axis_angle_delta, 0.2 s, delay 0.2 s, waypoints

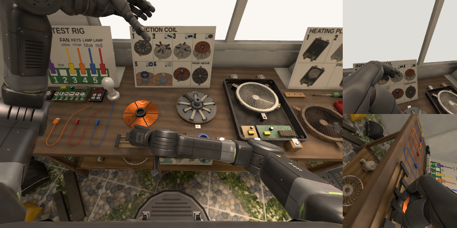R 360 113 29, 51 -6 -86, 12 99 0, 3, tips 15 35 124, 16 61 125, 7 44 69, -10 40 61, -21 40 55. L 492 61 421, 9 -73 -68, -99 1 -14, 96, tips 15 12 123, 21 -106 124, 4 -106 125, -13 -107 122, -28 -104 102. Base. Head 0 52. Camera 83 1 585, 59 0 -81, 0 -100 0

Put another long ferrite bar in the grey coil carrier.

right position: 1.6 -1.3 5.0; rotation: 0.00 0.01 -1.00 13.8; gripper: 0.0; thumb: 0.1 0.6 -0.2; index: 0.1 -0.6 -0.2; middle: 0.0 0.0 -0.1; ring: 0.0 0.2 -0.2; little: 0.0 0.0 0.0
left position: 0.0 0.0 0.0; rotation: 0.92 -0.01 0.38 0.1
base: 0.0 0.0 0.0
